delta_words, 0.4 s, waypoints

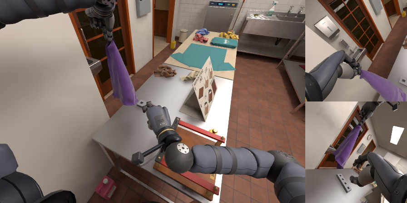R -19 400 315, -26 74 62, -21 -67 71, 34, tips 15 22 125, 24 71 126, 6 72 125, -10 40 66, -21 39 60. L -170 160 518, -14 95 27, 45 31 -84, 0, tips 15 -40 125, 25 -50 126, 6 -50 125, -10 -43 56, -22 -42 51. Base. Head 14 45. Camera 695, 0 71 71, 100 0 0

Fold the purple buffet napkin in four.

R right 6 up 3 near 1 tipnear 3 ccw 6 tipleft 2 close 1t500501500i500499500m500499500r500500501l500501500 L right 3 up 6 near 10 cw 16t501486495i498507498m500505497r500500500l500500500 B500500500
